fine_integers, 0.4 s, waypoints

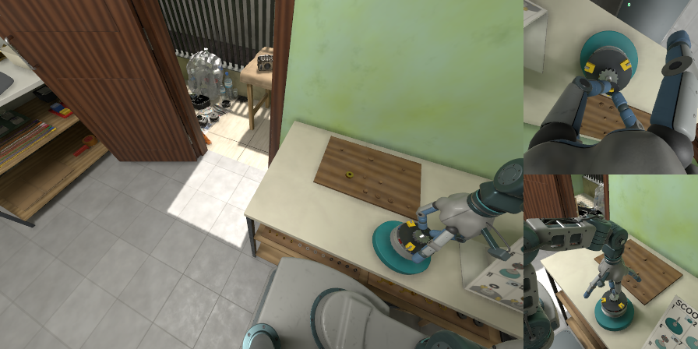R 380 -170 978, 0 1 -100, 33 94 1, 10, tips 0 -13 157, 111 0 148, 0 16 157, -111 0 148. Base. Camera 4 192 1544, 51 23 -83, 41 -91 0
38020,-16993,97802,5283,30953,100,993,0,-1301,15746,11148,0,14784,0,1592,15735,-11125,0,14806,0,0,0

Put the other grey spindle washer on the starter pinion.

37695,-17646,97142,5308,30985,14,0,0,-985,15606,11138,0,14793,0,1093,15512,-11133,0,14798,2,0,-2
